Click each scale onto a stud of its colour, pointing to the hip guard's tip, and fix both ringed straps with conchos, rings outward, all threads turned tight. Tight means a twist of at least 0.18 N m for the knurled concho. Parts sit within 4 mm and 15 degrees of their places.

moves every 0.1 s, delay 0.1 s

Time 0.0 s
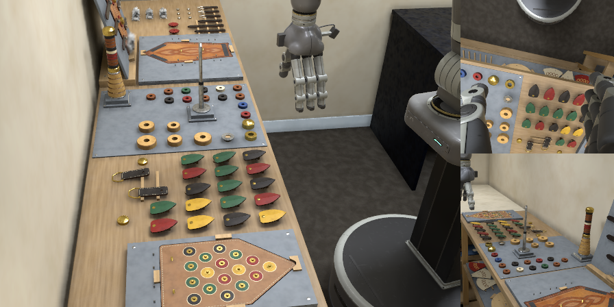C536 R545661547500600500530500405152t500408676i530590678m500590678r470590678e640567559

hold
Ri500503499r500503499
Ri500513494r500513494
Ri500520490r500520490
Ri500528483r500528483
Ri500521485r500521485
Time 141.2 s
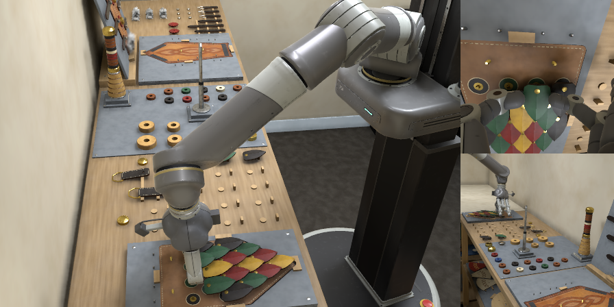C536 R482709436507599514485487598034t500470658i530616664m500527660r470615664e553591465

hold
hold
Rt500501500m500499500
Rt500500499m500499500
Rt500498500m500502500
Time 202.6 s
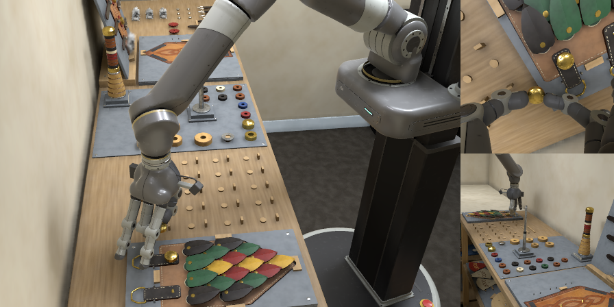C536 R464703450498600495463495407020t500475658i530615664m500519660r470614666e528576500

R514500451500493500500
R514500451500494500500
R513502453500494500500
R510505462499494501500
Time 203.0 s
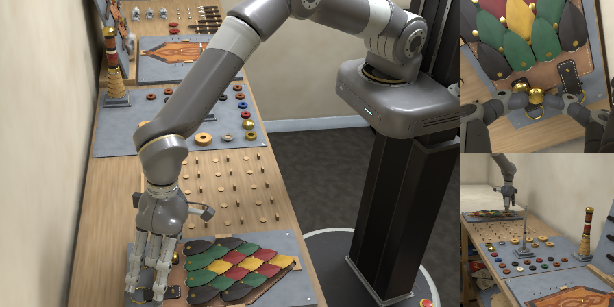C536 R470703428499600495473495404020t500475658i530615664m500519660r470614666e531584489

R507507472499495501500
R504505486
hold
hold
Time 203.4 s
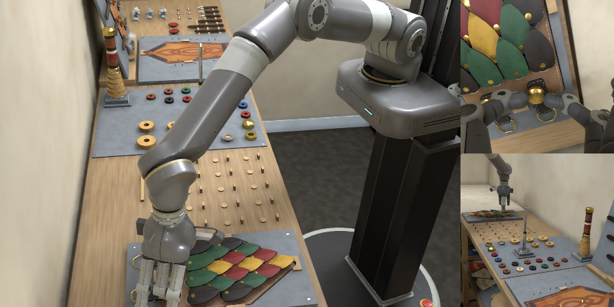C536 R473706418499600495478495402020t500475658i530615664m500519660r470614666e532588485

hold
R500502499
R500505498
R500506499
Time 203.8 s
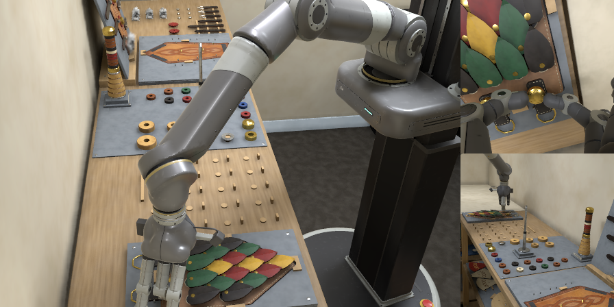C536 R473706417498600495478494403020t500475658i530615664m500519660r470614666e532589484

R499505500
hold
hold
hold
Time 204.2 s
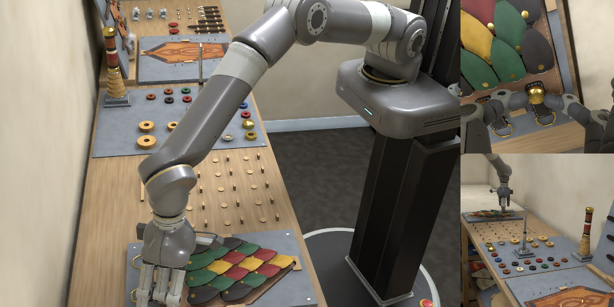C536 R472708417498600495478494403020t500475658i530615664m500519660r470614666e532590484

R501501500500499499500
R501503500
R500504500
R500502500
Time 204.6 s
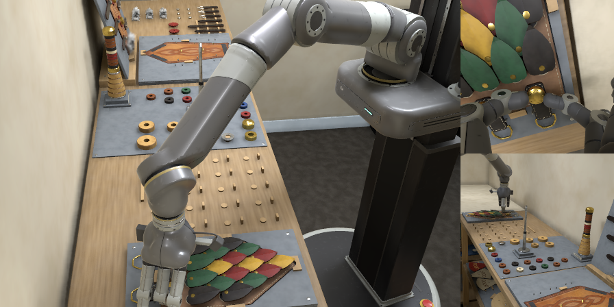C536 R472709417499600495479495402020t500476658i530615664m500519660r470614666e531591484

R500501500t500502500i500499501m500498499r500505496
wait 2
Rt500501500m500499500r500502498
Rt500499500i500501499m500499500r500499501
Rt500498500m500502500
Rt500496500m500503500
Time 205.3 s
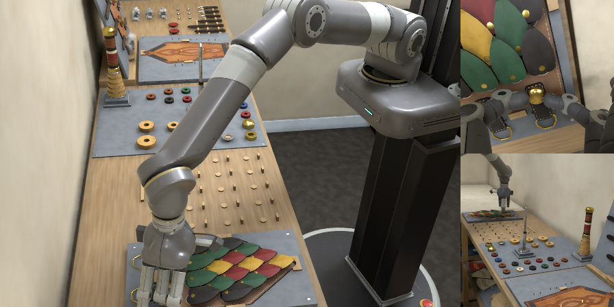C536 R472709417499600495479495402020t500476658i530615665m500519660r470613667e531591484

Rt500495500m500505500
Ri500502498m500506500r500504497
Rt500498500i500506496m500505500r500507494
Ri500507495
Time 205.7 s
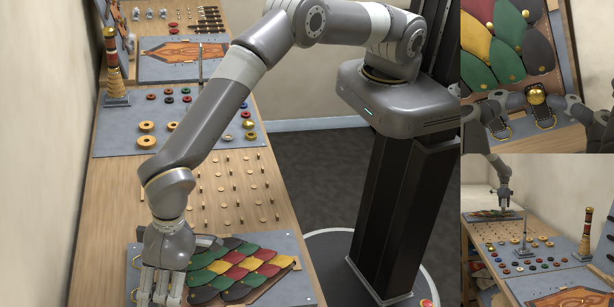C536 R472709417499600495479495402030t500471658i530618662m500525660r470616665e531591484

Ri500506496r500505496
Rr500509492
R500497500i500502498
R500491500r500505496
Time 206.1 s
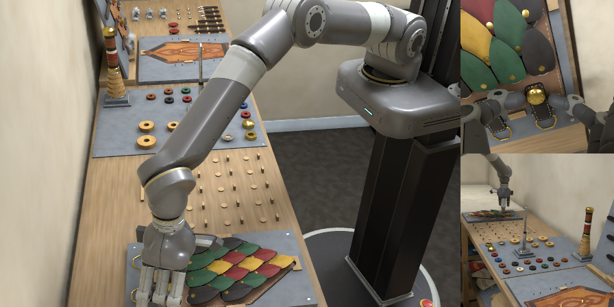C536 R472709417499600495479495402032t500471658i530623659m500526660r470621660e531591484

R501484500r500505496
R500478500i500503497r500503497
R500481500
R500490500
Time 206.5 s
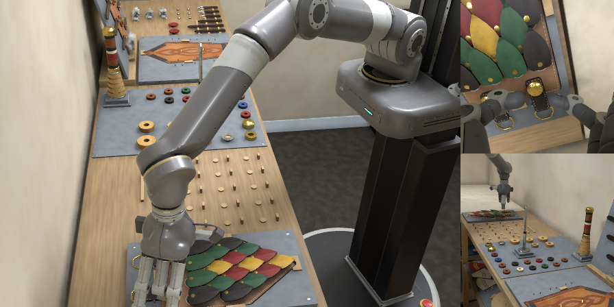C536 R472701417499600494479494402032t500471658i530623659m500526660r470623659e532586485

Rr500503497
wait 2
Rt500498503m500503503r500504496
Rt500485514m500516513
Rt500465520m500539519
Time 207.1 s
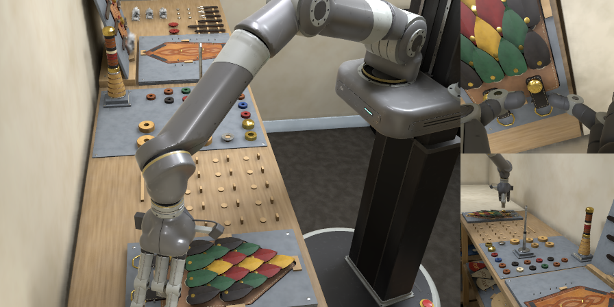C536 R473701417499600495479495402035t500469659i530623659m500528662r470622659e532586485

Rt500447516m500549515
Rt500452506m500542506
Rm500528498
Rt500486496
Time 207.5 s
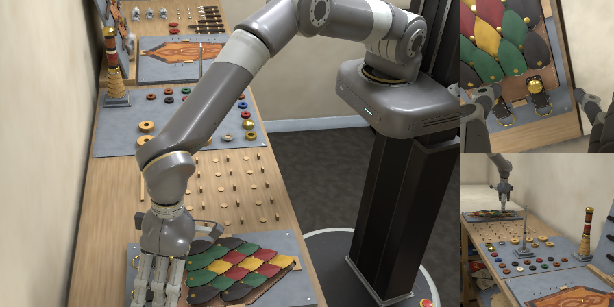C536 R473701417499600495479495402142t500416679i530623659m500582680r470622660e532586485

Rt500495498
hold
R500500501500497500500t500507499i500502498m500491500r500503497
R500500501500491500500t500511500m500488500
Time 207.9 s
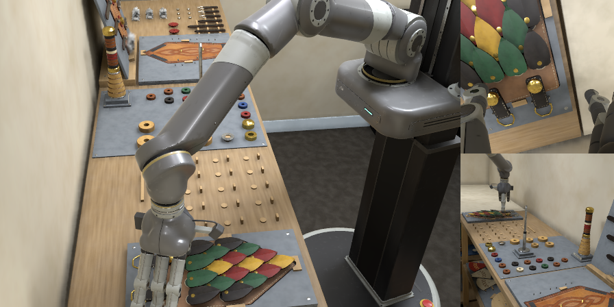C536 R473701417499600495480495402152t500408676i530623659m500590678r470622660e532586485

R500501500500486500500t500511500m500488500
R500501500500484500500t500509499m500489499
R500501501500483500500t500508500m500489500
R500500501500482500500t500507500m500488500
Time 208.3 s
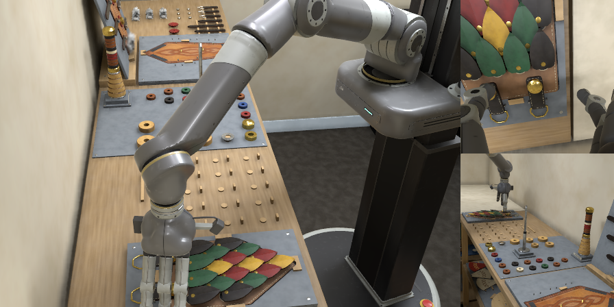C536 R473701417500600495501495400128t500422676i530622660m500573678r470621660e531587487

R500500501500481501500t500506500m500488500
R500501500500480501500t500507499m500488500
R500501500500480500500t500508499m500488500
R499501500500479500500t500508499m500488500
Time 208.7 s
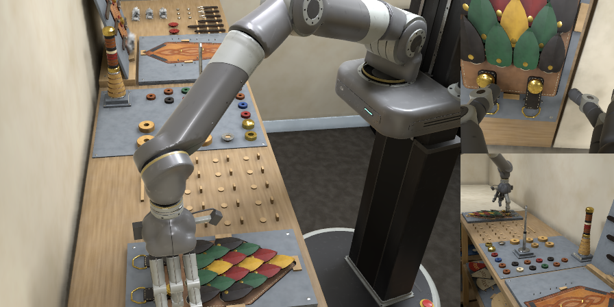C536 R473701417501600495531495405105t500430676i530622660m500558678r470621660e529588488

R499500500500478500500t500509500m500488500
R500501500500478500500t500509500m500488500
R500501500500478500500t500510500m500488500
R500501501500478500500t500510500m500488500
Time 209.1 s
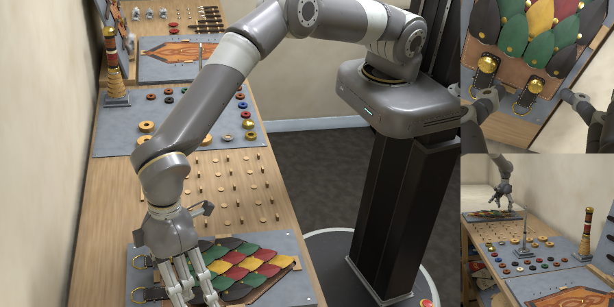C536 R473702417503600496561495421081t500439676i530622660m500544678r470621660e527590489

R500500500500477500500t500510500m500488500
R500500500500477500500t500511500m500488500
R500501500500477500500t500512500m500488500
R500501500500478500500t500512500m500489500
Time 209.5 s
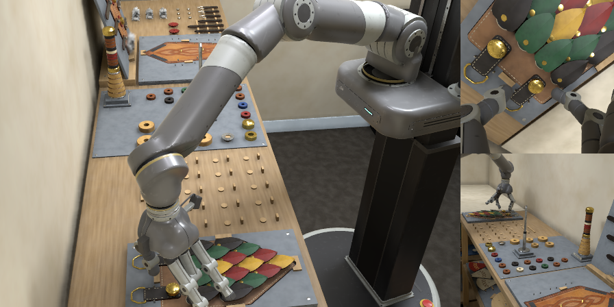C536 R473702417504600497584495447055t500451676i530622660m500530678r470621660e526592490

R500501501500478500500t500512500m500495500
R500500500500478500500t500512500m500495500
R500501500500479501500t500512500
R500501500501480501500t500512500m500498500
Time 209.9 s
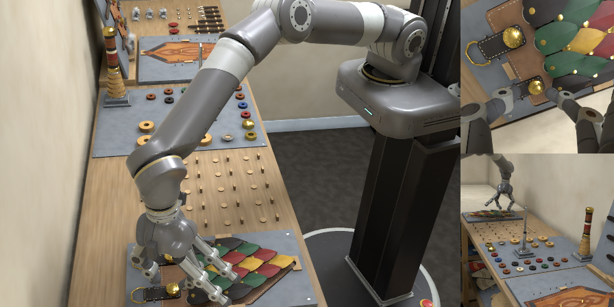C536 R472702417505600498598495478034t500464676i530622660m500521678r470621660e525594490

R501501501501480500500
R500500500500481500500t500509497i500501499m500485494r500502498
R499500500500482500500t500503500i500503497m500499500r500504497
R500500500500483500500t500507498i500502498m500492497r500503497
